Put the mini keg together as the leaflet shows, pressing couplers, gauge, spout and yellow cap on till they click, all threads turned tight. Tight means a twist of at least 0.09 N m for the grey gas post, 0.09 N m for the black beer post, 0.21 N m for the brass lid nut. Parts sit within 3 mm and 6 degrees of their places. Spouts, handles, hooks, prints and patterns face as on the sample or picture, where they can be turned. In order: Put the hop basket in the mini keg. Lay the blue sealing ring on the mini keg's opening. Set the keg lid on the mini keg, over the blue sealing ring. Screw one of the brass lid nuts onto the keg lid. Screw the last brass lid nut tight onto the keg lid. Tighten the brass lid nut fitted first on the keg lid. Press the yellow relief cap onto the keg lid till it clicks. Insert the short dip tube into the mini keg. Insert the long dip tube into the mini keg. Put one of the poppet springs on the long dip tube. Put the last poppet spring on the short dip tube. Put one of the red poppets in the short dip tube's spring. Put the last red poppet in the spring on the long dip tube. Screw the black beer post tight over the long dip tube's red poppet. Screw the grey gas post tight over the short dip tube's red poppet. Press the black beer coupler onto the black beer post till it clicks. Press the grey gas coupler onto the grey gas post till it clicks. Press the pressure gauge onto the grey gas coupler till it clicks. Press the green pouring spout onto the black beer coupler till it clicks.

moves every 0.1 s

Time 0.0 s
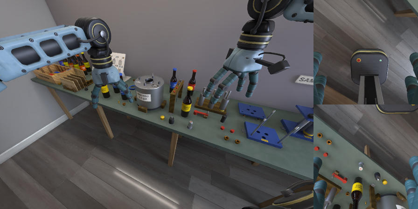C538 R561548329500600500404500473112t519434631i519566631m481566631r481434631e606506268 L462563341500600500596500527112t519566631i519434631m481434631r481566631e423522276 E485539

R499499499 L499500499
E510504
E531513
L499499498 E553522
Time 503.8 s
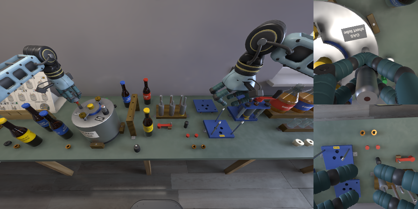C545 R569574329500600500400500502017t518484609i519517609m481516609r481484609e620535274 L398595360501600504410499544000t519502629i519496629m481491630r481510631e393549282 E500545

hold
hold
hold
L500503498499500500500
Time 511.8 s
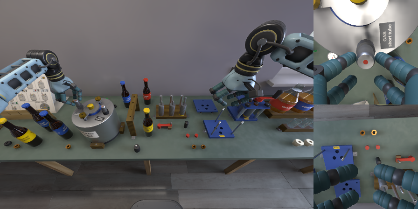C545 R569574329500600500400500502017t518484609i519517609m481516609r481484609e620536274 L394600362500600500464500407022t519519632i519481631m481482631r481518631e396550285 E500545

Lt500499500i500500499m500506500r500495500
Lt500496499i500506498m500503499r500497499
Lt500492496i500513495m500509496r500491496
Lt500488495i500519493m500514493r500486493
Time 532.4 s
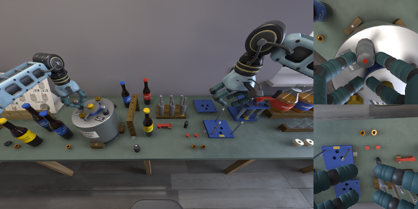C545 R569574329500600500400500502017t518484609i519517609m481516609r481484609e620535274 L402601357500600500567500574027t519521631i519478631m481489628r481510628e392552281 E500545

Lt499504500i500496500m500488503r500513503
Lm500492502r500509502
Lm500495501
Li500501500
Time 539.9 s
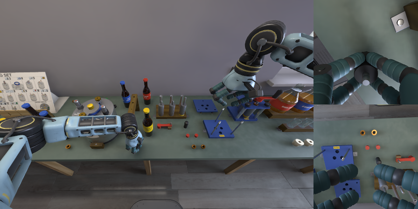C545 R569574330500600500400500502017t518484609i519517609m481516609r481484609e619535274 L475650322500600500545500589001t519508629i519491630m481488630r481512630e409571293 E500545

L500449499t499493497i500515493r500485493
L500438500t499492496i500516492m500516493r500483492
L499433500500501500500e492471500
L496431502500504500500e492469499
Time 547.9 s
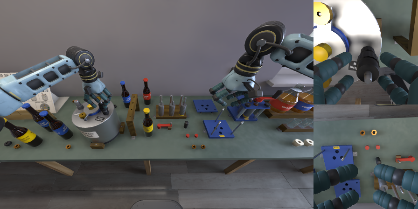C545 R569574329500600500400500502017t518484609i519517609m481516609r481484609e620535274 L436594352498600498600501491036t519526631i519474631m481475631r481526631e398549287 E500545

L500465498
L501467499502500499500
L501474499
L500483499502500499500
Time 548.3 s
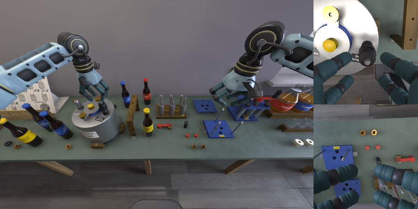C545 R569574329500600500400500502017t518484609i519517609m481516609r481484609e619535274 L436583352499600499600501491036t519526631i519474631m481475631r481526631e399545287 E500545

L500492499501500499500
hold
hold
hold
B500501500
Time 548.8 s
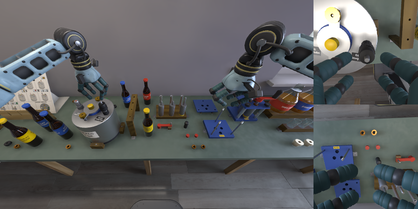C545 R569574329500600500400500502017t518484609i519517609m481516609r481484609e620535274 L436581352500600500600500491036t519526631i519474631m481475631r481526631e399545287 E500545

B500503499
B499507498
B498511497
B498516496
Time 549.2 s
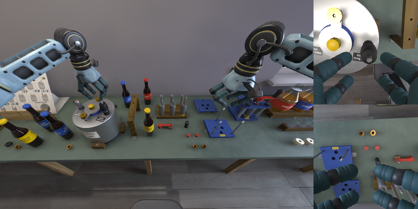C545 R569574329500600500400500502017t518484609i519517609m481516609r481484609e619535273 L436581352500600500600500491036t519526631i519474631m481475631r481526631e398545287 E500545

B498519495
B497523495
B497526494
L499499498 B497530493
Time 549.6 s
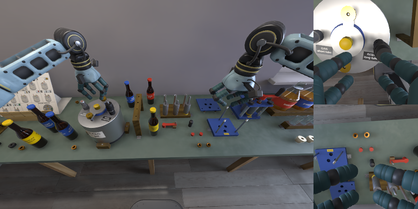C545 R569574329500600500400500502017t518484609i519517609m481516609r481484609e619535274 L436581352500600500600500491036t519526631i519474631m481475631r481526631e398545287 E500545

B496533491
B496537491
B495540490
B495543489
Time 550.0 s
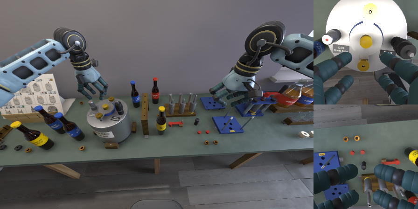C545 R569574329500600500400500502017t518484609i519517609m481516609r481484609e619535274 L436581351500600500600500491036t519526631i519474631m481475631r481526631e398545287 E500545

B495546488
L499500499 B495549488
B494552487
B494555486
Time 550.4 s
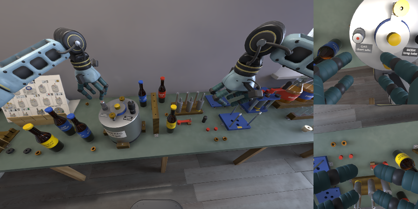C545 R569574329500600500400500502017t518484609i519517609m481516609r481484609e619535274 L436581352500600500600500491036t519526631i519474631m481475631r481526631e398545287 E500545

B494557486
B493559485
B493562485
B493564484
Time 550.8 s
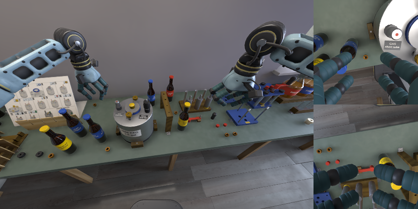C545 R569574329500600500400500502017t518484609i519517609m481516609r481484609e616535273 L436581352500600500600500491036t519526631i519474631m481475631r481526631e395545287 E500545

B493565484
B493567483
B492569483
B492570482
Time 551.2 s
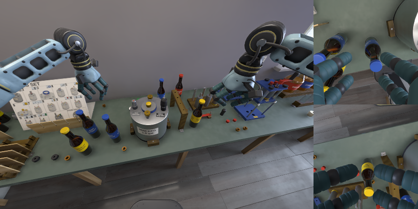C545 R569574330500600500400500502017t518484609i519517609m481516609r481484609e619535274 L436581352500600500600500491036t519526631i519474631m481475631r481526631e398545287 E500545

B492571482
B493572482
B493572482
B492573482
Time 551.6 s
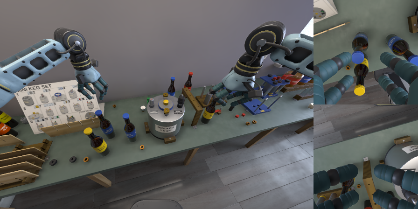C545 R569574330500600500400500502017t518484609i519517609m481516609r481484609e620535274 L436581352500600500600500491036t519526631i519474631m481475631r481526631e399545287 E500545

B492573482
B492573482
B492573482
B492573482
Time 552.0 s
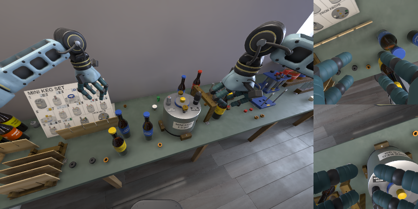C545 R569574330500600500400500502017t518484609i519517609m481516609r481484609e620535274 L436581352500600500600500491036t519526631i519474631m481475631r481526631e398545287 E500545

B492572482
B493571482
B493571482
B493570482
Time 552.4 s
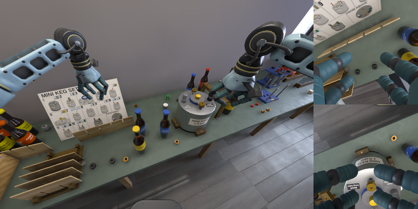C545 R569574330500600500400500502017t518484609i519517609m481516609r481484609e616535273 L436581352500600500600500491036t519526631i519474631m481475631r481526631e395545288 E500545

B492568483
B492566484
B493564484
B494563484
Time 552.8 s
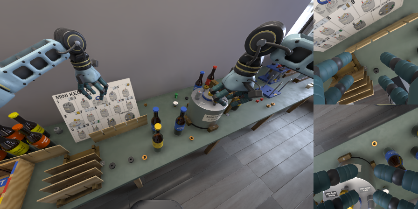C545 R569574330500600500400500502017t518484609i519517609m481516609r481484609e617535273 L436581352500600500600500491036t519526631i519474631m481475631r481526631e396545288 E500545

B494561485
B493558485
B493555486
B494553487
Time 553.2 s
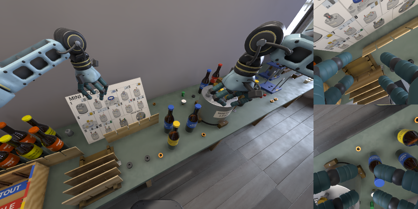C545 R569574329500600500400500502017t518484609i519517609m481516609r481484609e620535274 L436582352500600500600500491036t519526631i519474631m481475631r481526631e399545287 E500545

B495551487
B495548488
B495545489
B495541490
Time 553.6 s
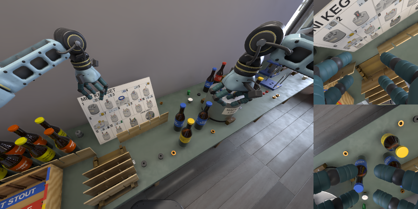C545 R569574330500600500400500502017t518484609i519517609m481516609r481484609e620535274 L436582352500600500600500491036t519526631i519474631m481475631r481526631e399545287 E500545

B495538490
B496535491
B497532492
B497528493
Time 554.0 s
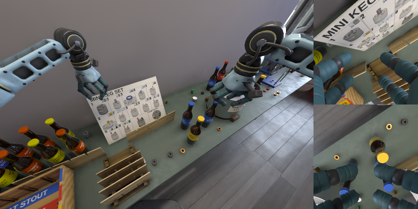C545 R569574330500600500400500502017t518484609i519517609m481516609r481484609e618535274 L436581352500600500600500491036t519526631i519474631m481475631r481526631e397545288 E500545

B497524494
B497520495
B498517496
B498513497
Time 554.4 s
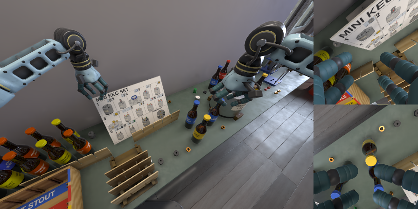C545 R569574329500600500400500502017t518484609i519517609m481516609r481484609e619535273 L436582352500600500600500491036t519526631i519474631m481475631r481526631e398545287 E500545

B499509498
B499506498
hold
hold
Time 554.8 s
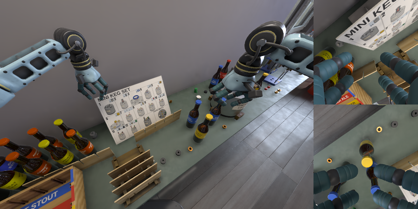C545 R569574330500600500400500502017t518484609i519517609m481516609r481484609e620535274 L436582352500600500600500491036t519526631i519474631m481475631r481526631e399545287 E500545

hold
hold
hold
hold
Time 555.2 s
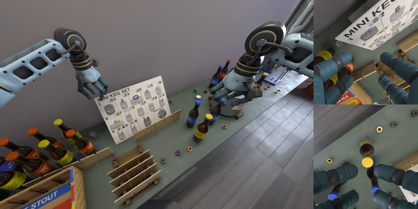C545 R569574329500600500400500502017t518484609i519517609m481516609r481484609e619535274 L436581352500600500600500491036t519526631i519474631m481475631r481526631e398545287 E500545

L488502496499504500500
L475505492497508500500
L459510488495514501500
L447515485494518501500
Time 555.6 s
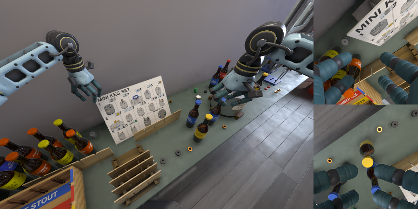C545 R569574329500600500400500502017t518484609i519517609m481516609r481484609e619535274 L427584349499600496598500481036t519526631i519474631m481475631r481526631e396546285 E500545

L443523483493519502500
L445531484493519502500
L455541486494516503500
L465550490496512502500
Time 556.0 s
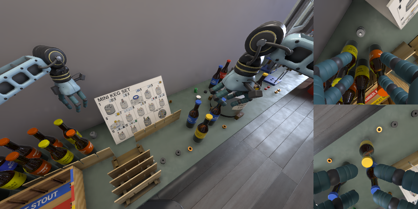C545 R569574330500600500400500502017t518484609i519517609m481516609r481484609e620535274 L409595344496599489592500460036t519526631i519474631m481475631r481526631e390549278 E500545

L478556493498508502500
L488557496499504501500
L496550497
L499539498
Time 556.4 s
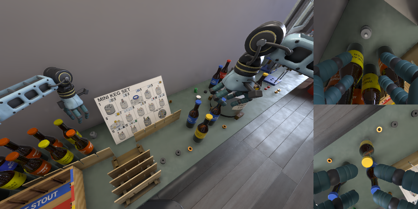C545 R569574330500600500400500502017t518484609i519517609m481516609r481484609e620535274 L405612343494599487590500456036t519526631i519474631m481475631r481526631e388555276 E500545

L500523498
hold
hold
hold
hold
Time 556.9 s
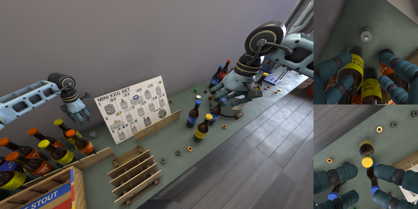C545 R569574330500600500400500502017t518484609i519517609m481516609r481484609e620535274 L405618343494599488590500456036t519526631i519474631m481475631r481526631e388557276 E500545

L501510499
L501520500
L501531500
L500535500
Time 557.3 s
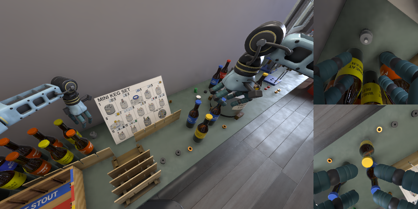C545 R569574330500600500400500502017t518484609i519517609m481516609r481484609e620535274 L405624343494599487590500456036t519526631i519474631m481475631r481526631e389559276 E500545

L501539499e505510505
L500538499e506510507
L500535499e506509506
L500528499
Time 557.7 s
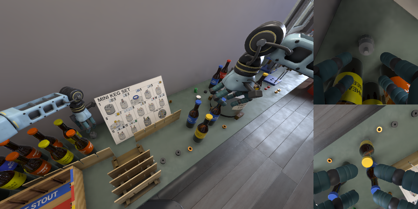C545 R569574330500600500400500502017t518484609i519517609m481516609r481484609e620535274 L405635343494599487590500456036t519526631i519474631m481475631r481526631e391562278 E500545

L501518499
hold
hold
hold
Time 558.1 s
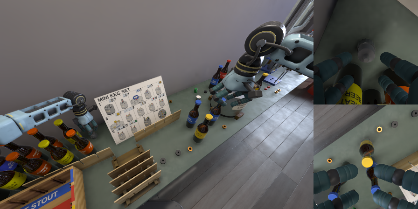C545 R569574330500600500400500502017t518484609i519517609m481516609r481484609e620535274 L405642343494599488590500456036t519526631i519474631m481475631r481526631e391564279 E500545

hold
L500508499
L500518498
L500524498
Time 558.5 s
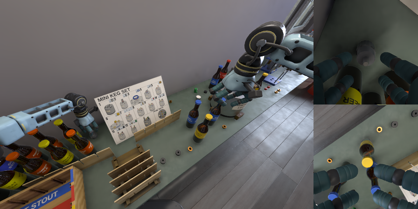C545 R569574330500600500400500502017t518484609i519517609m481516609r481484609e620535274 L405645343494599488590500456036t519526631i519474631m481475631r481526631e392565279 E500545

L500525499
L500522499
L501518499
hold
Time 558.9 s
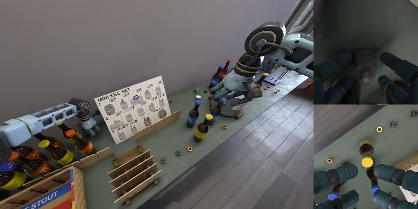C545 R569574330500600500400500502017t518484609i519517609m481516609r481484609e620535274 L405653343494599487590500456036t519526631i519474631m481475631r481526631e394568280 E500545

L500505499
L500501499
Lt500495500i500505500m500505500r500495500
hold
